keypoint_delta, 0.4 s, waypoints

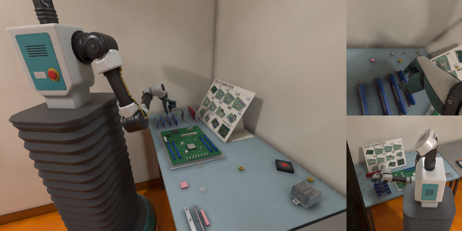R -56 434 1055, 2 100 3, 55 -4 83, 11, tips 15 29 125, 15 66 126, 7 44 75, -10 40 66, -21 39 59. Base. Camera 510, -2 41 91, 100 6 0

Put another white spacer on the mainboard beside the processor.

R513523631509500501485500501t500500500i500500500m500500500r500500500l501499500 B500500500
